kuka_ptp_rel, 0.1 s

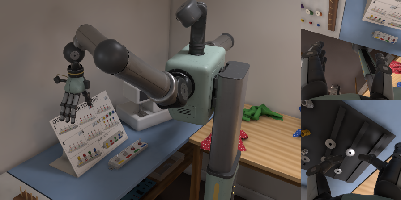R joints 77 97 -125 64 -45 21 -135, 180 -784 33, 1 0 -100, -94 -33 -1, 35, tips 0 -27 129, 23 102 129, 0 25 131, -23 103 129. L joints 162 53 -141 121 -83 38 -128, 410 338 428, 0 0 -100, 0 -100 0, 126, tips 0 76 145, 23 -74 147, 0 -74 147, -23 -74 147. Torso joints 810. Base. Camera -312 1330 1047, 35 -83 -43, -92 -40 2

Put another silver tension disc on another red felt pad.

R: PTP_REL {A1 -0.41, A2 -0.61, A3 -1.06, A4 -0.27, A5 1.49, A6 0.55, A7 0.94}
